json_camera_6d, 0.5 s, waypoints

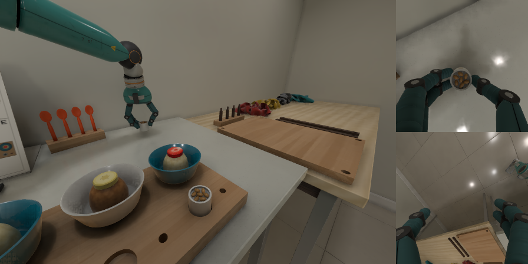R 529 -76 -144, 23 85 48, -96 29 -6, 112, tips 0 -65 145, 12 64 147, -12 63 147. L -211 -35 552, -4 80 60, 98 -8 18, 29, tips 0 23 145, 12 -23 146, -12 -23 146. Base. Head 19 22. Camera 222, 0 -93 -37
{"right": {"position": [0.529, -0.076, -0.144], "rotation": [0.191, 0.449, -0.873, -0.955, 0.290, -0.060], "gripper": 0.112, "thumb": [0.000, -0.065, 0.145], "index": [0.012, 0.064, 0.147], "middle": [-0.012, 0.063, 0.147]}, "left": {"position": [-0.211, -0.035, 0.552], "rotation": [-0.187, -0.595, 0.782, 0.981, -0.077, 0.175], "gripper": 0.029, "thumb": [0.000, 0.023, 0.145], "index": [0.012, -0.023, 0.146], "middle": [-0.012, -0.023, 0.146]}, "base": [0.000, 0.000, 0.000], "head": [0.336, 0.384]}

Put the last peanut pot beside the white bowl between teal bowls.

{"right": {"position": [0.529, -0.075, -0.144], "rotation": [0.191, 0.449, -0.873, -0.955, 0.290, -0.060], "gripper": 0.113, "thumb": [0.000, -0.065, 0.145], "index": [0.012, 0.064, 0.147], "middle": [-0.012, 0.064, 0.147]}, "left": {"position": [-0.211, -0.055, 0.544], "rotation": [-0.186, -0.595, 0.782, 0.982, -0.077, 0.175], "gripper": 0.014, "thumb": [0.000, 0.015, 0.143], "index": [0.012, -0.018, 0.145], "middle": [-0.012, -0.017, 0.145]}, "base": [0.000, 0.000, 0.000], "head": [0.335, 0.384]}
